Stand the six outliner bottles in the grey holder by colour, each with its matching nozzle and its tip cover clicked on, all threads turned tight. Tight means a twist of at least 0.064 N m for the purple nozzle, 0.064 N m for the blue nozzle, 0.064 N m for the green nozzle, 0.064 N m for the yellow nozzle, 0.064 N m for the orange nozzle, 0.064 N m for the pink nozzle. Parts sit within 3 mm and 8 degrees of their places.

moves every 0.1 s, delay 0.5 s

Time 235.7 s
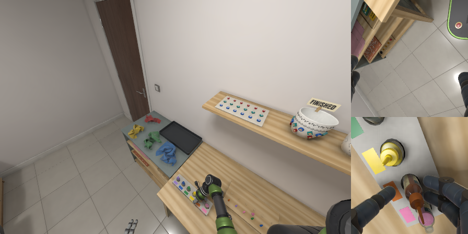C540 R544751315504600502587495548036t500473645i512526646m488526647e553662243 L444708262503588548495548412126t500575645i512426647m488426647e437628167

R500500500t500504500i500496500m500495500
R500501500t500504500i500496500m500495500
Rt500504500i500496500m500495500
R500502500500499500500t500504500i500496500m500498500
R501501499500495500500t500504500i500496500m500501500
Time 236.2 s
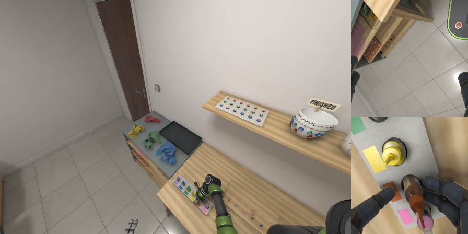C540 R544752316503600502586496551036t500473645i512526646m488526647e553663244 L444708262503588548495548412126t500575645i512426647m488426647e437628168

R502501498500491500500t500504500i500496500
R502500498500486500500t500504500i500496500
R501501499500483500500t500504500i500496500
R501501499500481500500t500501500i500499500m500498500
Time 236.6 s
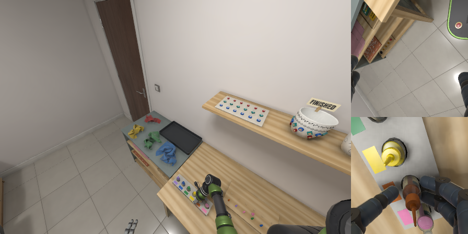C540 R544752316503600502586496551025t500479645i512521646m488520647e553663244 L444708262503588548495548412126t500575645i512426647m488426647e437628168

R500501499500480500500t500504498i500496498m500495498
R500500500500481500500t500508496i500493497m500492497
R501500500500484500500t500509496i500491497m500492498
R501500500500489500500t500509496
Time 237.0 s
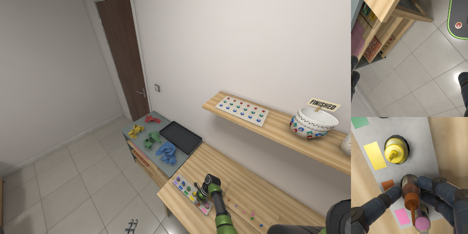C540 R544752315503600503579496562020t500482645i512518647m488522647e553662245 L444708262503588548495548412126t500575645i512426647m488426647e437628168

Rt500508497i500491497
hold
Rt500507498
hold
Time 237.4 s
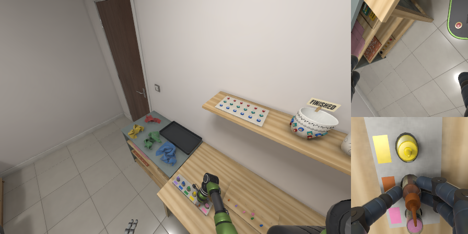C540 R544752315502600503564496576017t500484644i512517646m488518645e553662248 L444708262503588548495548412126t500575645i512426647m488426647e437628168

hold
R500499500t500504499i500496499m500497499
Rt500501500i500501500m500501500
R500498500t500499500i500502500m500502500
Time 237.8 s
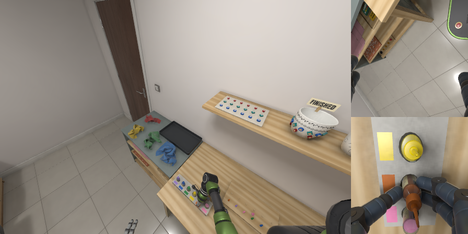C540 R544752315502600504560496580016t500484644i512517646m488518646e553662248 L444708262503588548495548412126t500575645i512426647m488426647e437628168

R500496500t500498499i500503500m500503500
R502486499t500497500i500503500m500503500
R506475498501498500500t500497500
R523466494505491499500i500502500m500501500
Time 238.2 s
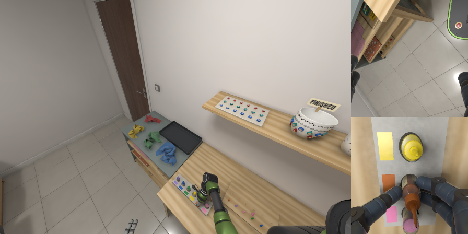C540 R544752315502600504560496580017t500483645i512517646m488518646e553662248 L444708262503588548495548412126t500575645i512426647m488426647e437628168

R542465489508481498500t500498500
R560476485509471496500t500497500i500501500m500501500
R571490483507463495500i500501500
R575501482501457494500t500498501
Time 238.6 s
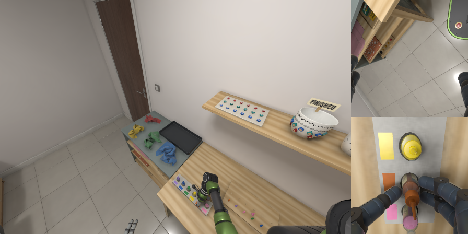C540 R544750315502600504560496580023t500481644i512521646m488521646e553662247 L444708262503588548495548412126t500575645i512426647m488426647e437628167

R576506483495454495500
R575508484491453497500
R575508484490452498500
R576508483492451499500
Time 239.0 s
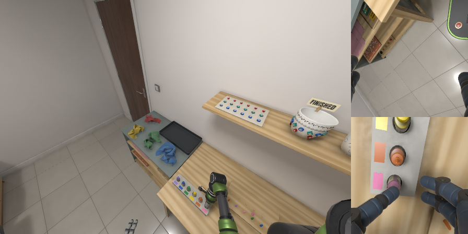C540 R557741313502599513542488590027t500478645i512522646m488522646e552662240 L444708262503588548495548412126t500575645i512426647m488426647e437628168

R578509482495449498500
R581509481497449498500
R584510480498449498500
R583510480499453498500
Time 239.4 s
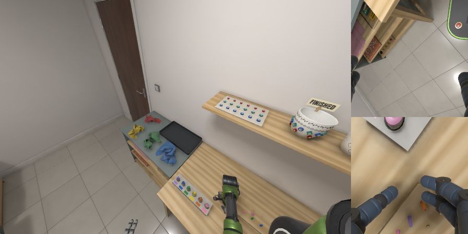C540 R584743307499600510488490599029t500476646i512523646m488523646e552662242 L444708262503588548495548412126t500575645i512426647m488426647e437628168

R579511481499458497500
R566511484500468497500
R550510488500478497500
R531506493500488498500
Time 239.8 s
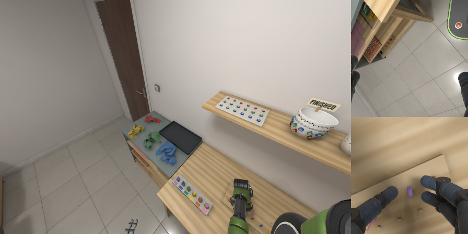C540 R608745301495600505439493579029t500476646i512523646m488523646e554662245 L444708262503588548495548412126t500575645i512426647m488426647e437628168

hold
R506501499
hold
hold
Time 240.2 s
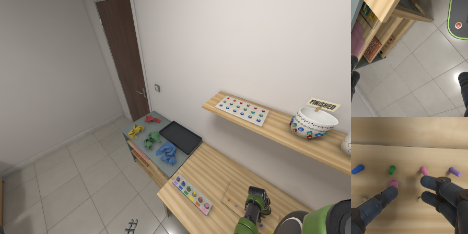C540 R630749296494600502413494550029t500476646i512523646m488523646e558662249 L444708262503588548495548412126t500575645i512426647m488426647e437628168

hold
R499507501t500505500i500495500m500496500
R499515501
R499521502t500501500i500499500m500499500
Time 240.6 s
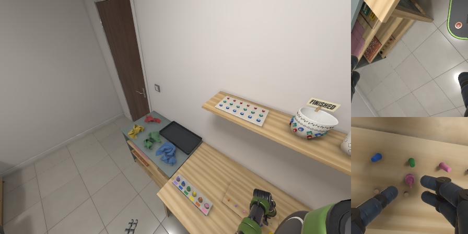C540 R634750295495600502411495545029t500476646i512523646m488523646e560662250 L444708262503588548495548412126t500575645i512426647m488426647e437628168

R500522502t500504498i500497499m500497499
R500519501t500501500i500499500m500498500
R499515500t500504499i500497500m500498500
R499512500t500507498i500495499m500495499
R500510500t500499501i500500501m500500501
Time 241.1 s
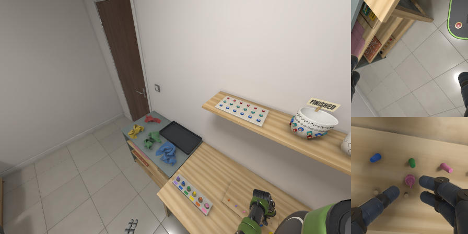C540 R634752295496600502411495545023t500480646i512520646m488520646e560662250 L444708262503588548495548412126t500575645i512426647m488426647e437628168

Ri500502501m500501501
Rt500494503
Rt500492503
Rt500491503i500503501
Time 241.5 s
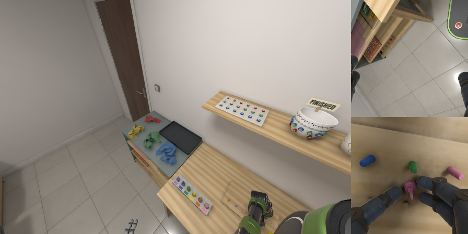C540 R634759296495600502411495545018t500483645i512517646m488518646e563661253 L444708262503588548495548412126t500575645i512426647m488426647e437628167

Rt500490503i500503501m500502501
Rt500489504i500504501
Rt500497503i500498501m500497501
Rt500500502i500496500m500496500
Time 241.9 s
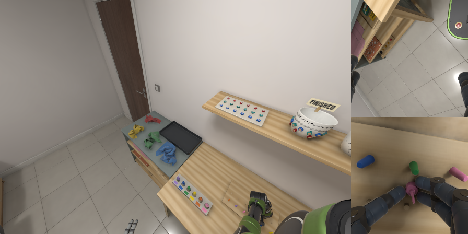C540 R635759296496600502411496545013t500486644i512516646m488517646e565661254 L444709262503588548495548413126t500575645i512426647m488426647e438628168

Rt500502501i500495500m500495500
Rt500503501i500494500m500494500
Rt500503501i500495500m500494500
Rt500498501i500499500m500499500
Rt500501499i500497498m500497498
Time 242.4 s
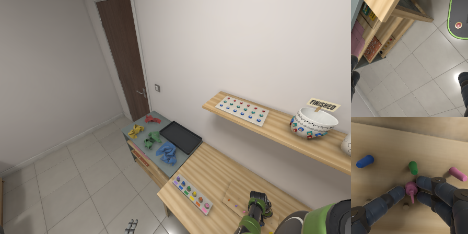C540 R635759296496600502411496545014t500486644i512517647m488516647e565661254 L444709262503588548495548413126t500575645i512426647m488426647e438628168

Rt500505497i500495497m500495497
Ri500494498
Ri500495498
Rt500505499
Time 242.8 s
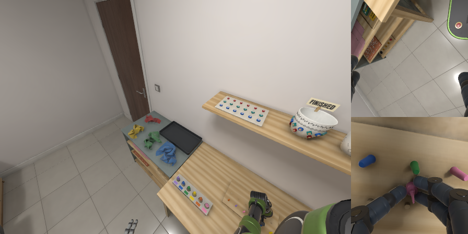C540 R635759296496600502411496545008t500488645i512513647m488512648e565661254 L444708262503588548495548413126t500575645i512426647m488426647e437628168

R497498500
R496489501500499501500
R488477507500495501500
R477466515500488501500
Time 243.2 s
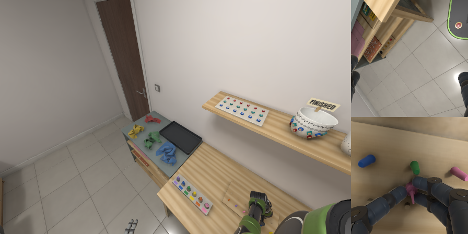C540 R635759296496600502411496545006t500488644i512512646m488511646e564661254 L444708262503588548495548413126t500575645i512426647m488426647e437628168

R457465526500474501500
R438469533500461501500
R423476535500448501500m500497499
R415482533501440501500
